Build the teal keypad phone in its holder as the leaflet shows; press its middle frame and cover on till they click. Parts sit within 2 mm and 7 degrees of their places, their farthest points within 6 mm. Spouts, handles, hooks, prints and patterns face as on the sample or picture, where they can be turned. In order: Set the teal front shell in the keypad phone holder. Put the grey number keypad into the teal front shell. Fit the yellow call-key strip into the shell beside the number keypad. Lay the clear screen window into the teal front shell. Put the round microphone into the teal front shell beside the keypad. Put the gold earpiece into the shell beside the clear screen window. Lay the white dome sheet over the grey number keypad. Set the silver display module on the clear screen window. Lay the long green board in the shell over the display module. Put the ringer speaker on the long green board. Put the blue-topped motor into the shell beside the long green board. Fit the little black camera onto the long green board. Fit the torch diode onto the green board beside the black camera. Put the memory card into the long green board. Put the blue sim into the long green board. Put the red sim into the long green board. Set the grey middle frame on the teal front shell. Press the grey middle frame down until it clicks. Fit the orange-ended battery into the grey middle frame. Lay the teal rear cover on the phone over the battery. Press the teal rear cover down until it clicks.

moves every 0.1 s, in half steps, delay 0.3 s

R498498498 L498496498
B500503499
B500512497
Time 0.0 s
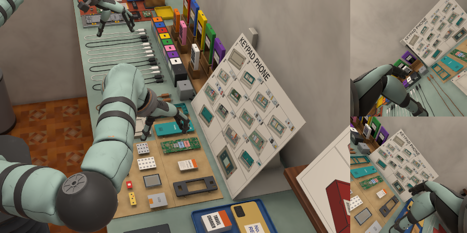C542 R498674429500600500593500537081t513490603i518589604m503590605e469630345 L460660522500600500407500463081t513510603i518411604m503410605e383641557

L496498502 B499523495
B498534492
B498544489
B498553487
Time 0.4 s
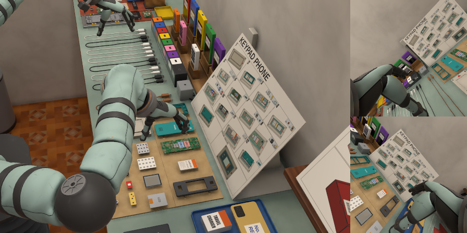C542 R497674431499600501593500536081t513490603i518589604m503590605e467630349 L460660524499600501407500464081t513510603i518411604m503410605e382641562

B498559486
B498562486
B498563485
B498564485
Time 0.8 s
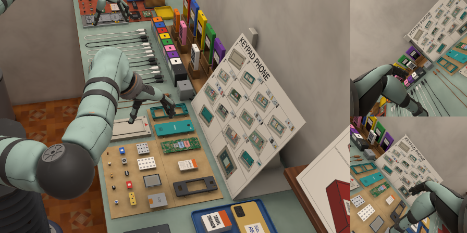C542 R487674448500600500595500532081t513490603i518589604m503590605e455630366 L454660543500600500406500467081t513510603i518411604m503410605e378641581

B499561485
R498496500 B499557487
B498550488
B498542490
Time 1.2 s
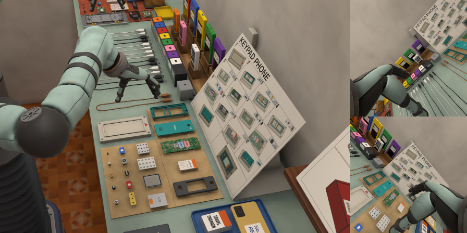C542 R478674468500600500596500528081t513490603i518589604m503590605e441630387 L449660564500600500404500472081t513510603i518411604m503410605e375641606

B499532493
B499521495
B499509497
hold
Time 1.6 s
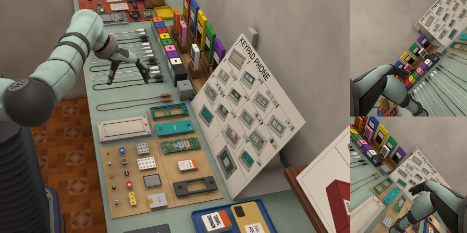C542 R471673483500600500597500525081t513490603i518589604m503590605e432630402 L445660580500600500403500475081t513510603i518411604m503410605e373641623

hold
hold
hold
hold
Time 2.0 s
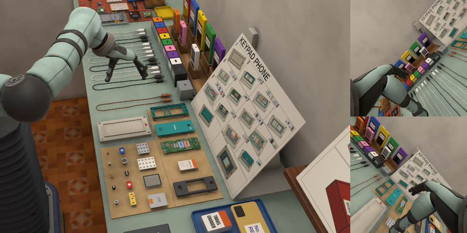C542 R471674483500600500597500524081t513490603i518589604m503590605e431630404 L445660580500600500403500475081t513510603i518411604m503410605e373641625

hold
hold
hold
R500502498 L500502498
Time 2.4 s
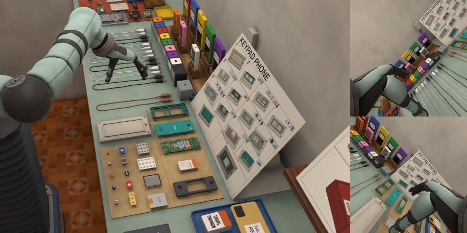C542 R471674484500600500597500524081t513490603i518589604m503590605e431630404 L445660581500600500403500475081t513510603i518411604m503410605e373641625

R500516500e508522503 L500516500e500504502
R500536500500500502500e516544503 L500536500500500502500e501510506
R502548500e518556500 L502548500e503524506
R502542500e516548501 L502542500e503528508
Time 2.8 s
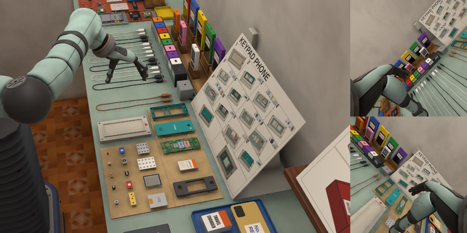C542 R471675484500600500597500524081t513490603i518589604m503590605e432631404 L445662581500600500403500475081t513510603i518411604m503410605e372641625

R498534498e512542501 L498532498e505528506
R494526499e512542499 L494524499e505528506
R492518499500500498500e514546499 L492518499e507532505
R494502499e510530499 L494502499500500498500e504518502
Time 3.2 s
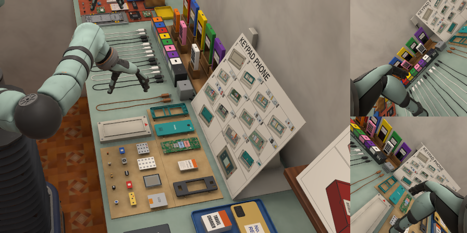C542 R472686484499600500597501524081t513490603i518589604m503590605e435642404 L446672581499600500403499475081t513510603i518411604m503410605e373647627

R496492498 L496492498
L494492497
hold
hold
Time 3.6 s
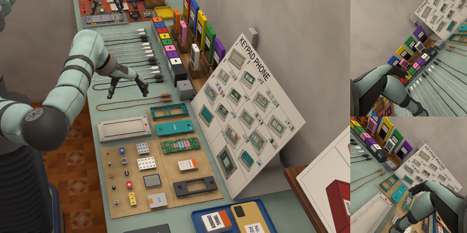C542 R471688484500600500597500524081t513490603i518589604m503590605e436648403 L446675581500600500403500475081t513510603i518411604m503410605e373650627

hold
Ri499500500m500496500
Ri498500500m500476497
Ri496500500m501455480
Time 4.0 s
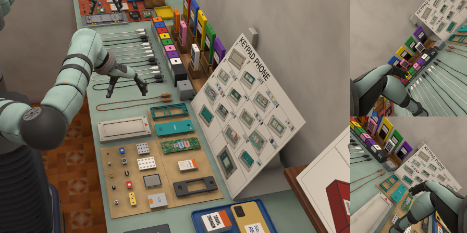C542 R471688484500600500597500524081t513490603i518589604m503590605e436648404 L445675581500600500403500475081t513510603i518411604m503410605e373650627

Ri496500500m501455466
Rm501472462
Rm501490476
hold
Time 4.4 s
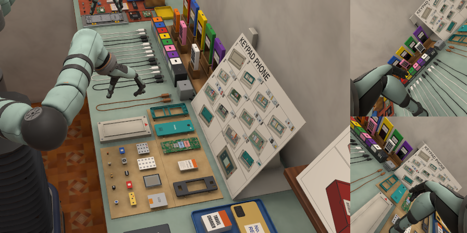C542 R471688484499600500597500524065t513490603i514589604m504547588e436648403 L445675580500600500403500475081t513510603i518411604m503410605e373650627

Rm500499496
R498498500500502500500t500502501i500498501m500500498 L498498498500502500500
R504504504500514500500t500507501i500493499 L503508488500514500500
R511510509502528498500t500510498i500488494 L510520473500528500500
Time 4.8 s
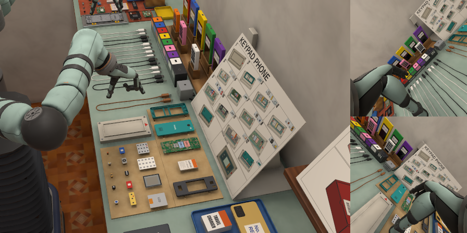C542 R471688484499600500597501524060t513490603i513588604m505537564e436648403 L445675581500600500403500475081t513510603i518411604m503410605e373650627

R517518515502536498500t500512494i500489491 L518538456500534500500
R524524520500538500500i499496494 L525550442500536498500
R528528524500538500500i500499496 L528556435500536498500
R528528524502536500500t497498492 L528556433500536500500
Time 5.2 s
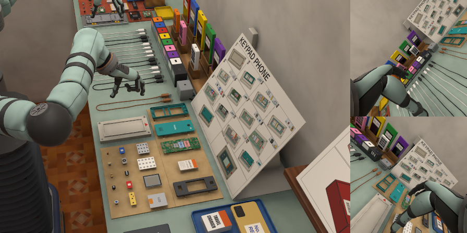C542 R473691486500600501600500506044t512499602i513575600m505537562e440648409 L448680575499600500400499492081t513510603i518411604m503410605e376654627

R526528524502536498500 L526556431498536500500
R526528522500536498500t499500493i500496499 L524556432498536498500
R526528524500536500500t500509504i501486498m500500498e519502561 L526556433500536498500
R526528524502536500500t499497502i499500500m500499500e513492561 L528556433500536500500
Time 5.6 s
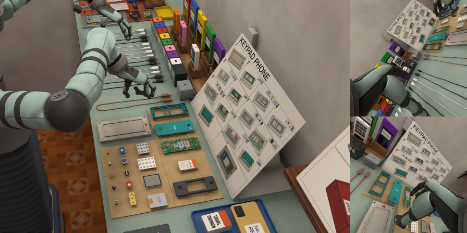C542 R480698491500600501597500478035t514507599i513574596m505537562e446649421 L455693560499600500402499520081t513510603i518411604m503410605e388664623

R526526524502536498500t499497496m500500501e512496563 L526558433500536500500
R526526524500536498500i499508501m500500501e512506567 L524556436500536498500
R526528524500536498500t500498496e510510569 L520544448498536498500
R526528522502536498500e508514566 L515528465498532498500
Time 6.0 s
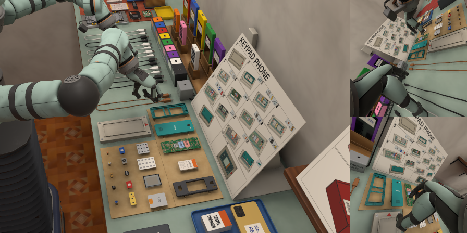C542 R486705497500600502587501451033t513507599i513570596m505536562e449648435 L461706546499600500411499546081t513510603i518411604m503410605e399676616

R526526524502536498500e506522564 L506512481500520498500
R526526524502536498500e506534566 L499502492
R526528522500536498500 L498498498500502500500
R526528522500536498500
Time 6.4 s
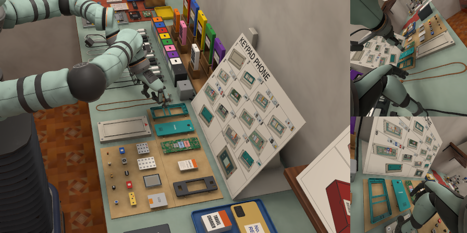C542 R493712502501600502570500429037t513506595i512573596m505537562e451651449 L465714538500600500424500565081t513510603i518411604m503410605e403684610

R526526524502536498500
R526526524502536498500
R520522518500536498500
R511514511500536498500
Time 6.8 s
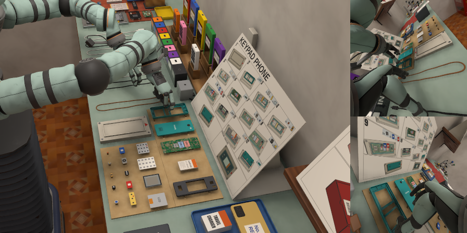C542 R499718508502600502547500412037t513506595i512573596m505537562e450658464 L465714537500600500425500566081t513510603i518411604m503410605e403684610

R504506504500522496500
hold
R498498496
R498498496502500500500
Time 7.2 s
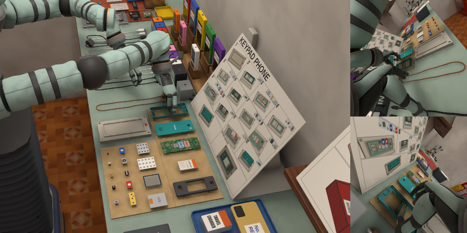C542 R503722511504600500525500403037t513506595i512573596m505537562e446665478 L465714538500600500425500566081t513510603i518411604m503410605e403684610

hold
hold
hold
R496494496
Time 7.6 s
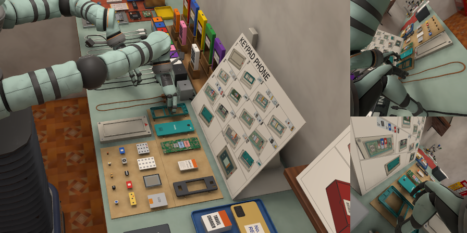C542 R503722511504600501524500403037t513506595i512573596m505537562e446666478 L465714538500600500425500566081t513510603i518411604m503410605e403684610

R493492495 L496494496
R493494495
hold
R496498496
hold
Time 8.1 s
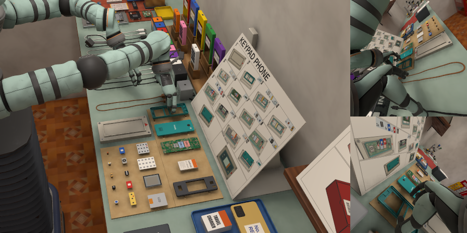C542 R503722511504600501525500403037t513506595i512573596m505537562e447665477 L464713537500600500425500566081t513510603i518411604m503410605e403684610

R496498496
R496508496 L498496498
R493518495
R496520496
R498514496
R496510496
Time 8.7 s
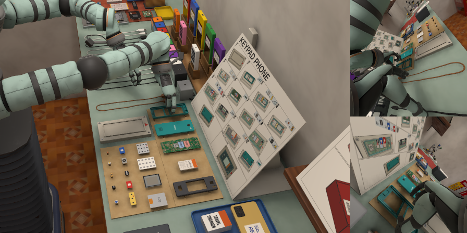C542 R502724511504600501525500403037t513506595i512573596m505537562e447666476 L464713537500600500425500566081t513510603i518411604m503410605e403684610

R496504496
hold
hold
Rt500504496i500495495
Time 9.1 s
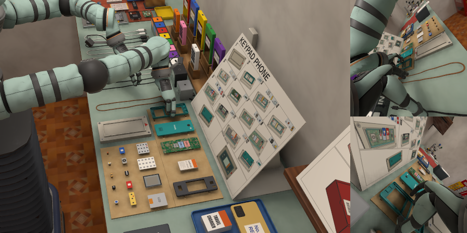C542 R502727510504600501525500403037t513506595i512573596m505537562e447668477 L464713537500600500425500566081t513510603i518411604m503410605e403684610

hold
Rt500504496
Rt500501499i500501500
Rt500503500i500498501m500500499
Rt500503501i500497501m500500497
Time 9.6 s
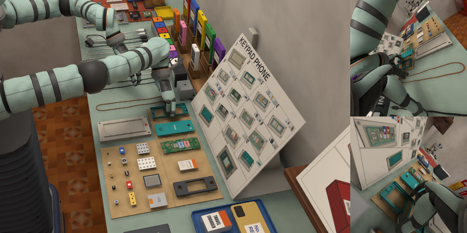C542 R502727510504600501525500403031t513509592i513569592m505537562e447668477 L464713537500600500425500566081t513510603i518411604m503410605e403684610

Rt500504500i501496500
Rm500500497
Rm500500498
Ri500496499m500500498
Rt500504499m500500498
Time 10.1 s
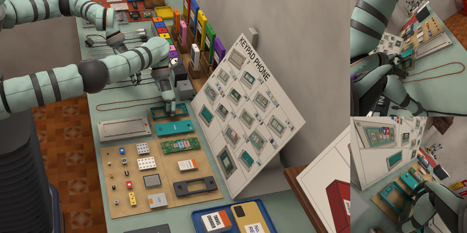C542 R502727510504600501525500403029t513510591i513568592m505537560e447668477 L464713537500600500425500566081t513510603i518411604m503410605e403684610

Rt500507499i500494498m500500497
hold
R498496496t501508499i501492498m500500498
R498490496
R496480496m500501498
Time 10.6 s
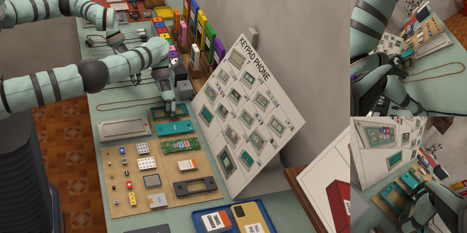C542 R502727510504600501525500403029t513511591i513569592m505537556e447668477 L464713537500600500425500566081t513510603i518411604m503410605e403684610

R487470493
R473460484
R453462472500500498500
R432478460
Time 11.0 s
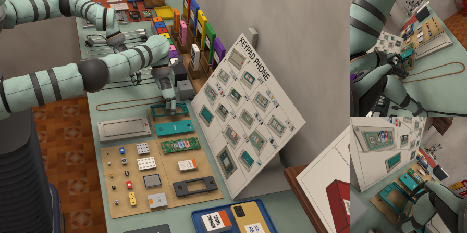C542 R502724510504600501525500403030t513511591i513569592m505538554e448665475 L464713537500600500425500566081t513510603i518411604m503410605e403684610

R419492451500502500500
R415496449502502500500
R415500449
R415506449500500500500
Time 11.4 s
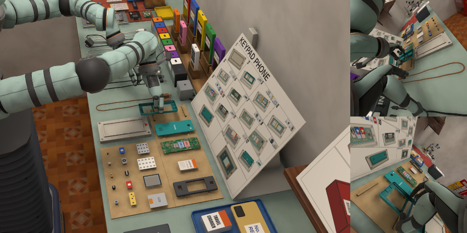C542 R489719502506600501524500403030t513511591i513569592m505538553e451656459 L464713537500600500425500566081t513510603i518411604m503410605e403684610

R424512456
R441518467
R462518479500502500500
R483508491
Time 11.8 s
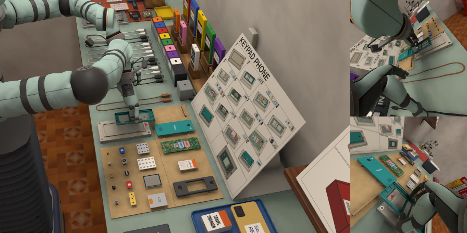C542 R471721492508600502525500403030t513511591i513569592m505538553e452653445 L464713537500600500425500566081t513510603i518411604m503410605e403684610

hold
hold
R498498498
hold
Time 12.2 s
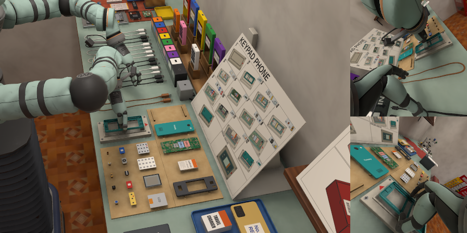C542 R467723489508600502524500403030t513511591i513569592m505538553e452655443 L464713537500600500425500566081t513510603i518411604m503410605e403684610

hold
R500500500
hold
hold
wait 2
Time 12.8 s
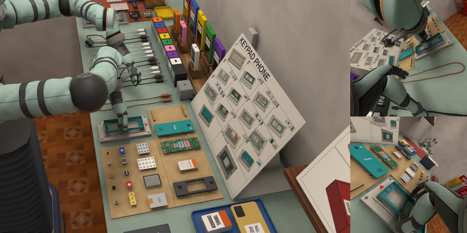C542 R467724489508600502524500403030t513511591i513569592m505538553e452655443 L464713537500600500425500566081t513510603i518411604m503410605e403684610

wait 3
R498496500t499508498m500500499
hold
R498496500
hold
hold
R498500498500500498500
R496506498502498496500
R496508500
R498506500500500498500
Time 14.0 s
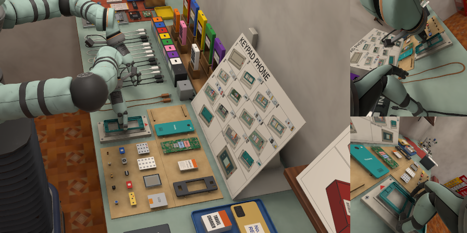C542 R467724489508600502524500403029t513511591i513569592m505538552e452655443 L464713537500600500425500566081t513510603i518411604m503410605e403684610

R500504498
hold
hold
R498498500
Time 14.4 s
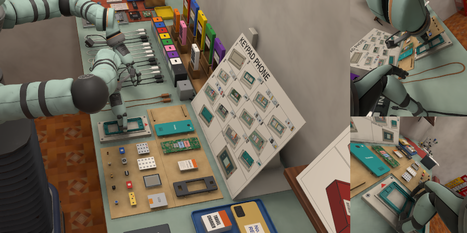C542 R467726489510599503525500403029t513512591i513569592m505538552e452657443 L464713537500600500425500566081t513510603i518411604m503410605e403684610

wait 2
Rt500505499i501493499
Rt500502500i500498500
Rt500499500i500501501
Rt500499500i500502502
Rt499498500i500502502
Rt500498500
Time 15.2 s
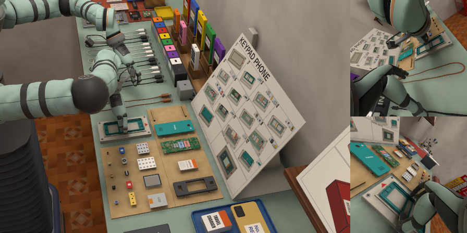C542 R467726490510599503524500403029t513511591i513569592m505538552e452657443 L464713537500600500425500566081t513510603i518411604m503410605e403684610

Ri500501501
Ri500500501
R498496498
R498492498
R498488498
R498482498t500498501i500499498m500499504
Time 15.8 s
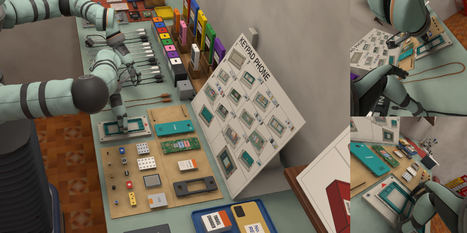C542 R467726490510599503525500403033t513509591i512572595m505538552e452657443 L464713537500600500425500566081t513510603i518411604m503410605e403684610

R496478498m500498506
R494482499m500498506
R494488499m500500505
R494492499m500501504
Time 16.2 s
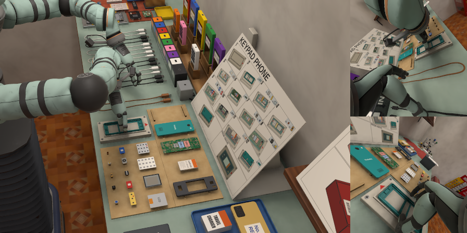C542 R466723489510599503525500403033t513508592i513571594m505536556e452654443 L464713537500600500425500566081t513510603i518411604m503410605e403684610

Rm500501503
hold
Rm500500501
R500496498500498500500t500503498i500498498
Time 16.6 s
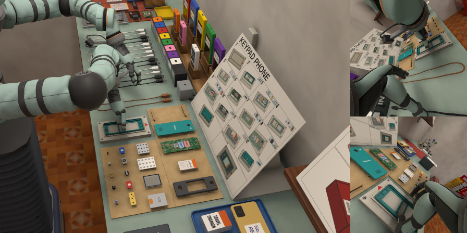C542 R466722489510599503525500403033t513508592i513571593m505536562e452653443 L464713537500600500425500566081t513510603i518411604m503410605e403684610

R502490496500486500500t501505498i501496498
R505486492500472502500i501496499
R509490485498464502500t500504500i500496500
R512494481498464500500t500502500i500498500
R514496479498464500500t500505499i500496499m500500498
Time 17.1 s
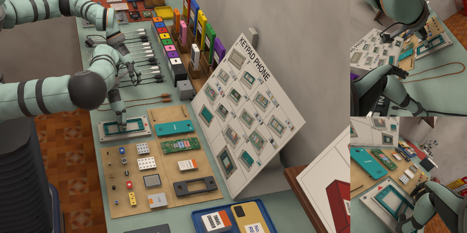C542 R466721489509600503532500405028t513511591i513568591m505536562e451651440 L464713537500600500425500566081t513510603i518411604m503410605e403684610

R514498479498464502500t500500499i500499500m500500501
R514498479498464502500t500502500i500497500m500500499
R514496479500464500500t500499500i500501500m500500501
R514496481500464500500i500498499
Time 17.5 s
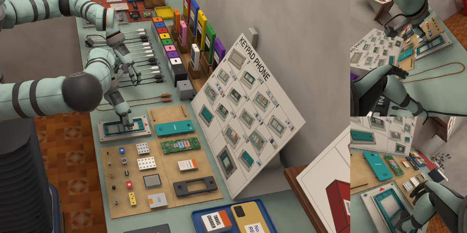C542 R469720485507600504557499418022t513515590i513564591m505536561e449649433 L464713537500600500425500566081t513510603i518411604m503410605e403684610

R514498479498464500500t500499500i500501500
R514498479498464500500
R512496481498466500500
R512496481498466500500
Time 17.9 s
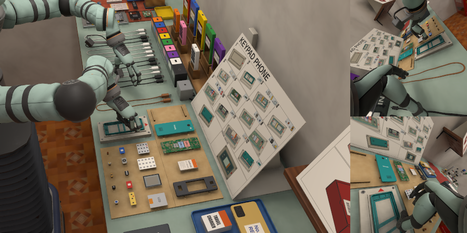C542 R473720480505600505578499437022t513515590i514563591m505536562e447648423 L464713537500600500425500566081t513510603i518411604m503410605e403684610

R514496481498464500500
R514496479498464500500
R514496479498464500500
R514498481498466500500
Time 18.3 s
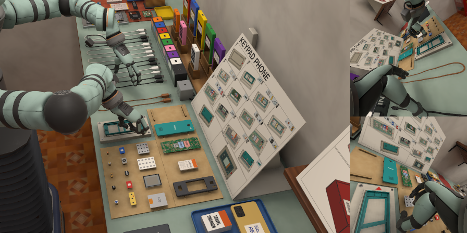C542 R476720476503600504592499460023t513514590i514564591m505536562e443649413 L464713537500600500425500566081t513510603i518411604m503410605e403684610

R512498481500466498500
R512498481500464498500
R512500481498464500500
R511508485498464500500
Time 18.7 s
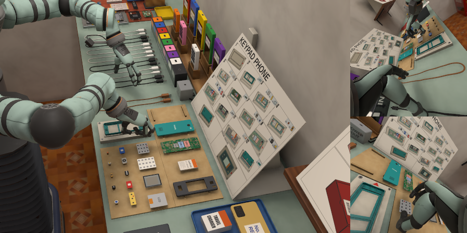C542 R480720472502600503599499487023t513514590i514564591m505536562e437650404 L464713537500600500425500566081t513510603i518411604m503410605e403684610

R507518491498468498500
R502512496500480498500
hold
hold
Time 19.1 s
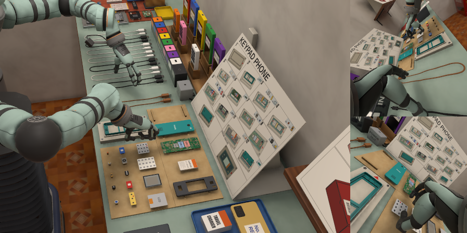C542 R483722468501600502599498514023t513514590i514564591m505536562e433652398 L464713537500600500425500566081t513510603i518411604m503410605e403684610

hold
hold
hold
hold
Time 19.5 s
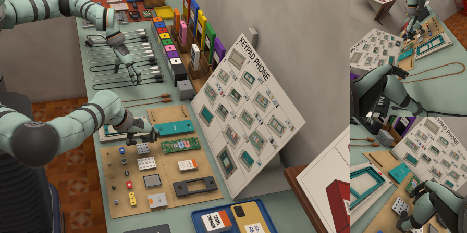C542 R483723468502600502598498520023t513514590i514564591m505536562e433652397 L464713537500600500425500566081t513510603i518411604m503410605e403684610

R498496502
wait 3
R498508500
R498520500
R498520500
R500514500
R498508498
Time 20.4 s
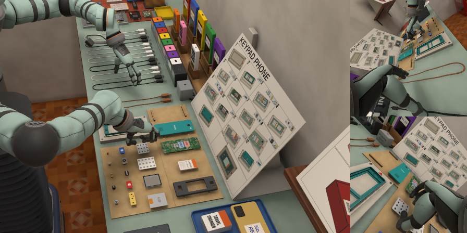C542 R483725468502600502598498520023t513514590i514564591m505536562e433653397 L464713537500600500425500566081t513510603i518411604m503410605e403684610

R498504498
R498500500
hold
hold
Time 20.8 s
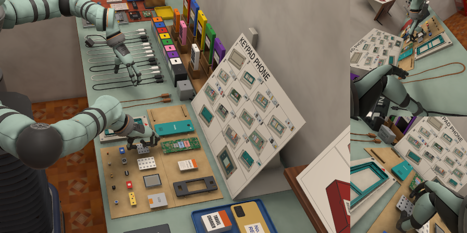C542 R483729468502600502598498520023t513514590i514564591m505536562e434655398 L465713537500600500425500566081t513510603i518411604m503410605e403684610

Rt501504500i501495500
hold
Ri500495500
Rt500502500i500495500
Rt500499500i499500500
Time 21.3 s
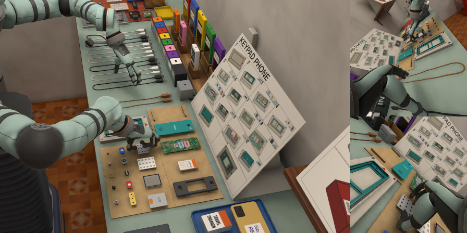C542 R483729468502600502598498520020t514516590i514562591m505536562e434655398 L464713537500600500425500566081t513510603i518411604m503410605e403684610

Rt499500500i500498499m500500499
Rt500502499i501497498m500500497
Rt500503499i501496499
Rm500500497
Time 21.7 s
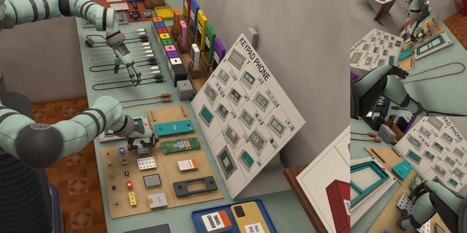C542 R483729468502600502598498520018t514517590i514559592m505536562e434655398 L464713537500600500425500566081t513510603i518411604m503410605e403684610

Rm500500497
hold
Rm500500497
hold
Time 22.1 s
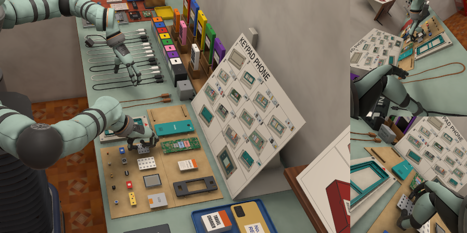C542 R483729468502600502598498520017t514518591i514559592m505537559e434655398 L464713537500600500425500566081t513510603i518411604m503410605e403684610

hold
R498494500
R498490500
R498484500
R494476503500500502500
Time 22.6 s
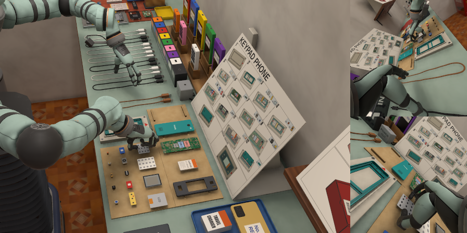C542 R483729468502600502598498520017t514518591i514559592m505537555e434655398 L464713537500600500425500566081t513510603i518411604m503410605e403684610

R483464514498500504500
R466458527497500506500
R446472543497500508500
R431488556499500510500
